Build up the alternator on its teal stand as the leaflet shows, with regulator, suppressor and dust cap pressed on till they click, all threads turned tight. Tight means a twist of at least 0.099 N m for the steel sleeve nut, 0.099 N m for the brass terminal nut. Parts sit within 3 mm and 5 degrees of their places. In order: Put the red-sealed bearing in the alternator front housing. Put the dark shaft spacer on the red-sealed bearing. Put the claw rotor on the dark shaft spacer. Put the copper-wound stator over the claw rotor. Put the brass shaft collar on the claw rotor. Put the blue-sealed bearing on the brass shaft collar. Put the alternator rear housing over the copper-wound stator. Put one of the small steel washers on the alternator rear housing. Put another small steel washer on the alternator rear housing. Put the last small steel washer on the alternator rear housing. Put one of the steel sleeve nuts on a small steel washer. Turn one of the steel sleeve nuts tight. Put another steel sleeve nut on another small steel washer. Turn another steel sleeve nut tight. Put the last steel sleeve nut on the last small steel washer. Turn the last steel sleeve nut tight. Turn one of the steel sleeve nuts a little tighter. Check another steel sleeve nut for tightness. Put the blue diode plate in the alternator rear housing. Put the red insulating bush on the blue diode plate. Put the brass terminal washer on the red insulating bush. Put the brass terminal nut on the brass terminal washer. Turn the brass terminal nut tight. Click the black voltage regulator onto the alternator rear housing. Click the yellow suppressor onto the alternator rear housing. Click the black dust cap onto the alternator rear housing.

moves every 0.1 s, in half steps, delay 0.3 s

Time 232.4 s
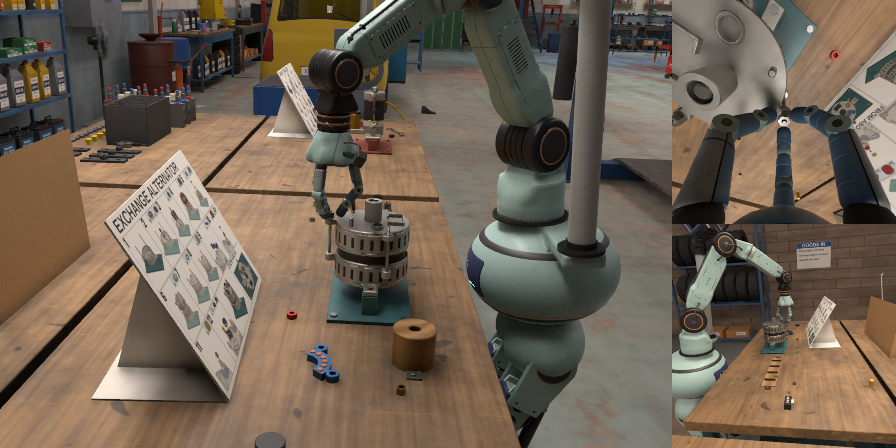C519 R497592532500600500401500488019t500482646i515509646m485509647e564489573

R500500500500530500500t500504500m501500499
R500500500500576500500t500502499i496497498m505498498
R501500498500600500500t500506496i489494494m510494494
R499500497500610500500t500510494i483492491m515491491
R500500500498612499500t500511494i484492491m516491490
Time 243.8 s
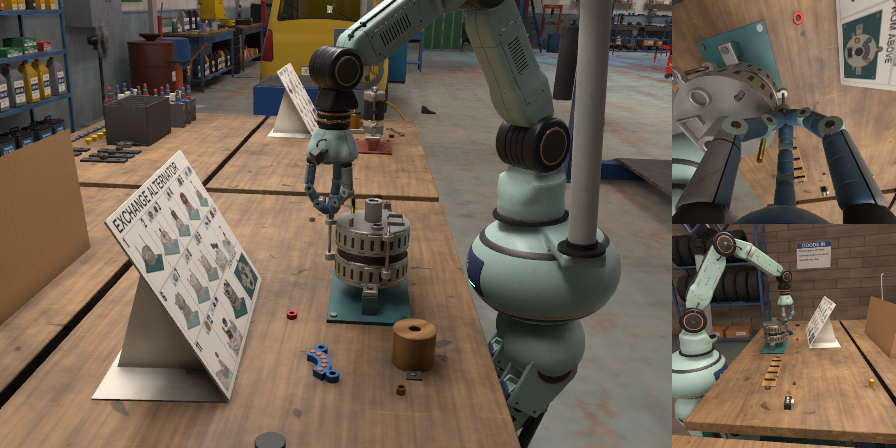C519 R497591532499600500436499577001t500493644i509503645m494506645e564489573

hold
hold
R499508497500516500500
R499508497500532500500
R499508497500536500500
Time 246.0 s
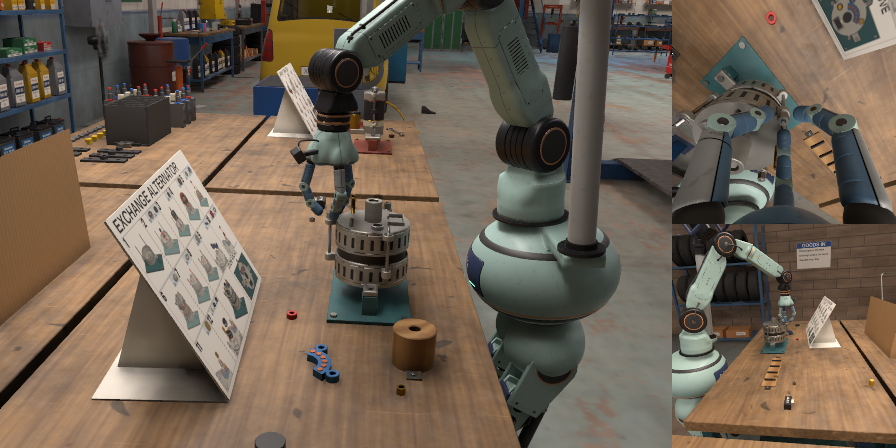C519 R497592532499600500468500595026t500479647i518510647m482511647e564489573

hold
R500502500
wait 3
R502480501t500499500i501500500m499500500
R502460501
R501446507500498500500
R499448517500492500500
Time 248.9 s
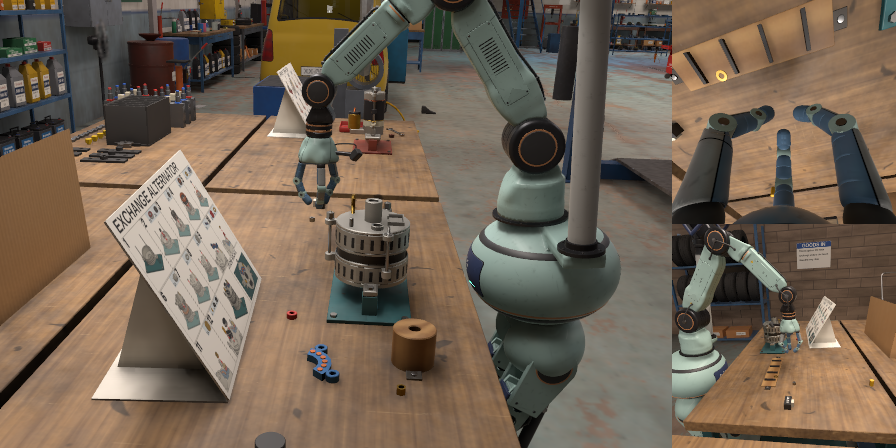C519 R490610607501600499428500431027t500479647i518510647m481510647e556491599

R491534581502436501500
R493530571502444501500
R496522555502456501500
R497516538502470501500
R498508519502484501500
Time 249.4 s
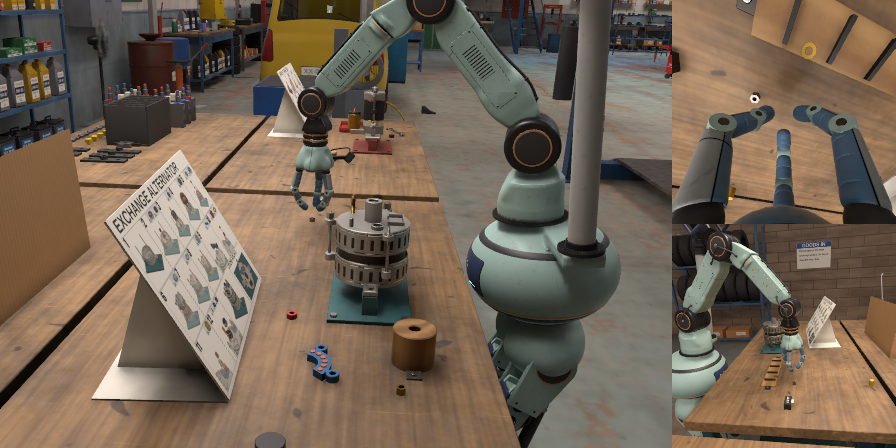C519 R488620630500600499482499402027t500479647i518510647m481510647e549498610

hold
hold
hold
hold
hold
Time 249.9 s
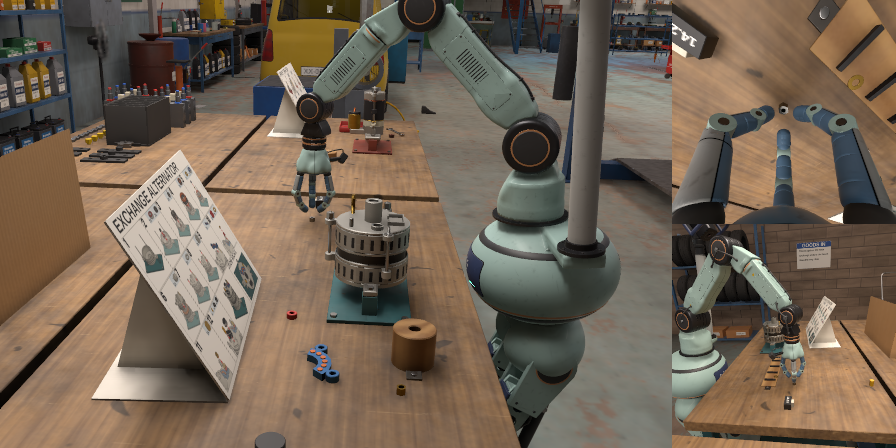C519 R487624639500600500507500400027t500479647i518510647m481510647e547501615

hold
R500502500500508500500
R499502502500516500500
R499504502500526500500
R500504500498532499500
R500506500498536499500
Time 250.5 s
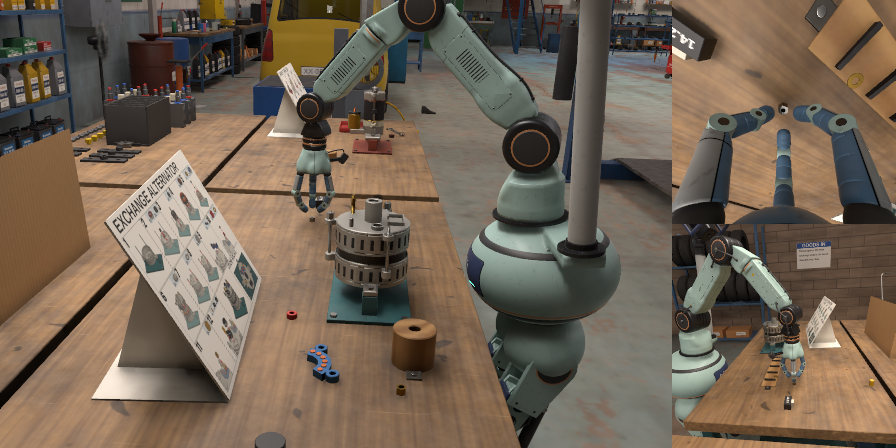C519 R487624639500600500503500400027t500479647i518510647m481510647e547501615

R500506500500536500500
R500510500500528500500
R500516500500520500500
R499524502
R500530500500504500500
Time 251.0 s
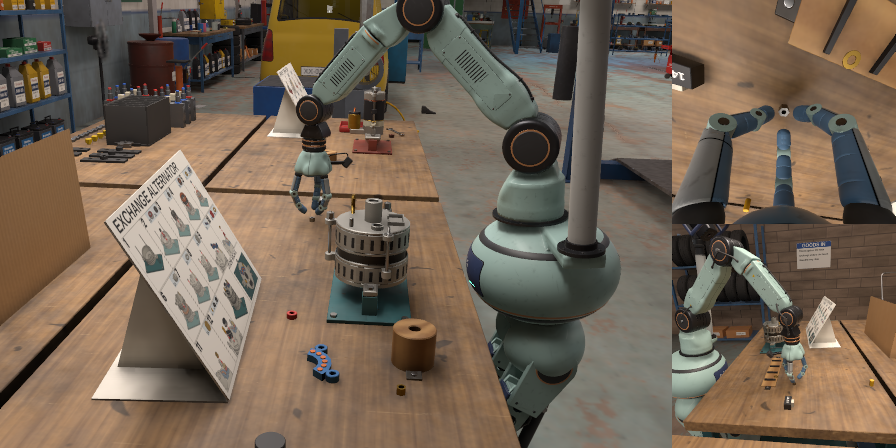C519 R487626639500600500473500404027t500479647i518510647m481510647e546502615

R498520499
hold
hold
Rt500505500i496498500m505497500
hold
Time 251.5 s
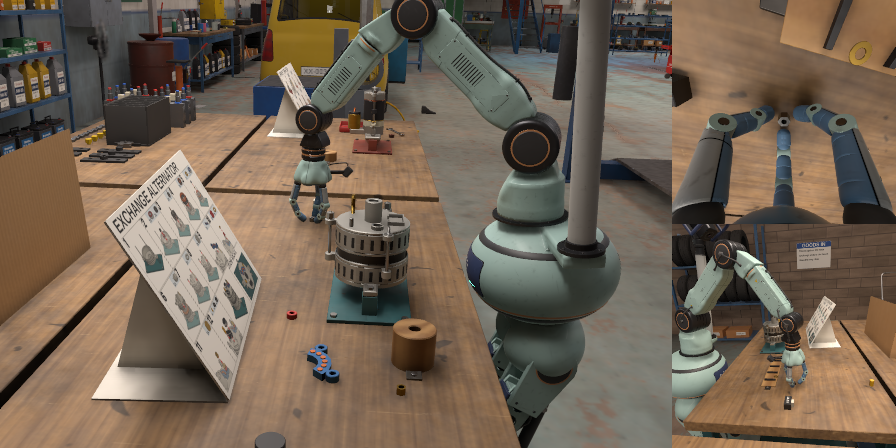C519 R487631639500600500466500406027t500479647i518510647m481510647e543505616

Rt500505500i496498500m506497500
Rt500505500i495497500m506497499
Rt500505500m506497499
Rt500505500i495497500m505497500
Rt500501499i498499499m502499499
Rt500505497i493496496m507496496
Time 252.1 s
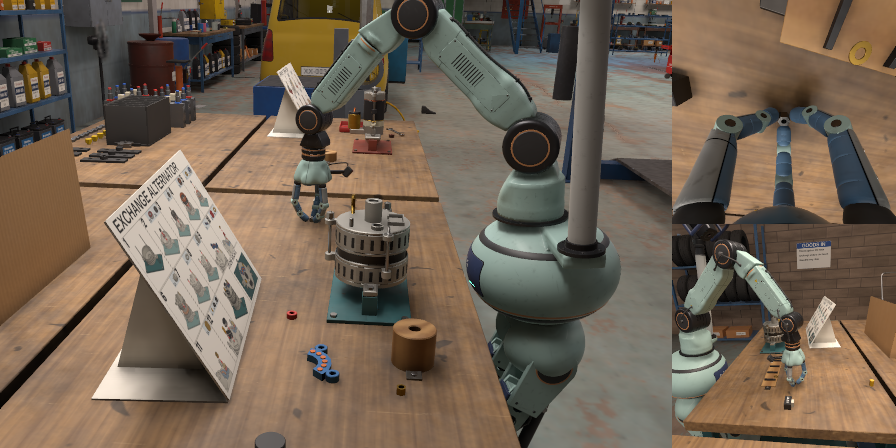C519 R487631639500600500466500406014t500485647i514508647m488507647e543505616

Rt500510495i487493492m512493492
Rt500512493i485491490m515491490
Rt500512494
Rt500511494i486492491m514492491
hold
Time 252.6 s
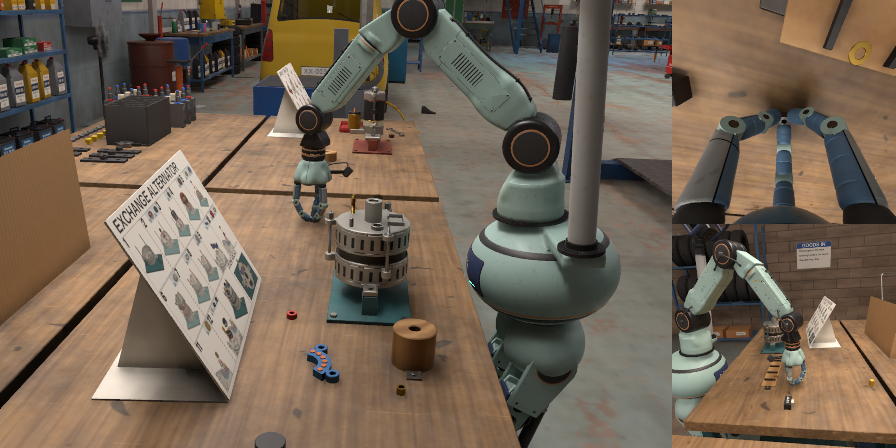C519 R487631639500600500466500406009t500488646i511506647m490506647e543505616

hold
R500478500500490500500
R502454496500480500500
R506430485500468500500
R510416472501456498500
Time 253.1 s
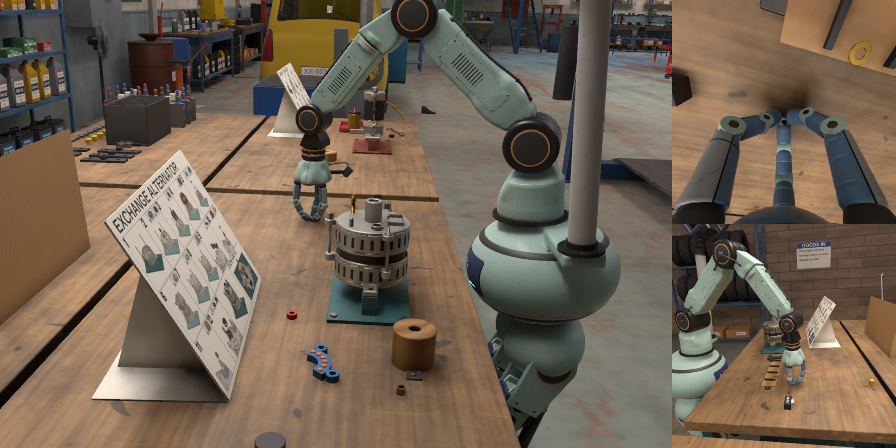C519 R487631639500600500467500406008t500488646i511506646m490505646e543505616

R515416450501450498500
R520426428500446500500
R525444411500448500500
R527458401499452497500
R528466399499454497500
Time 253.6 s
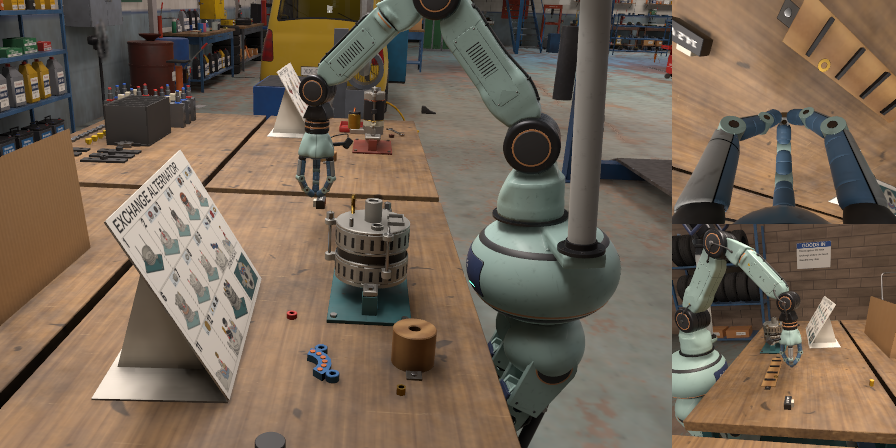C519 R489611631500600500504500400008t500488646i511506646m490505646e553495610

R528468399498454499500
R528470399498456499500
R528468399498456499500
R529468397498454499500
R529468397498454499500
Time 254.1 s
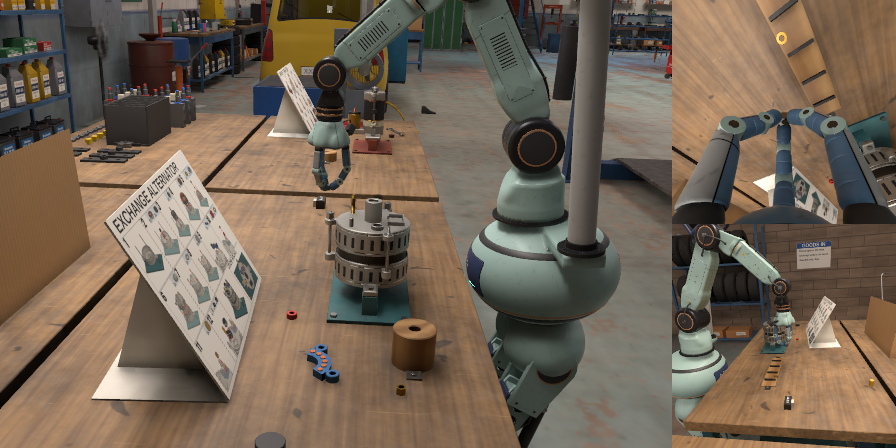C519 R497600605500600501547501412008t500488646i511506646m490505646e566485598

R528468399498456499500
R526468398498456499500
R526468398498454499500
R527468396498454499500
R529468397498454499500
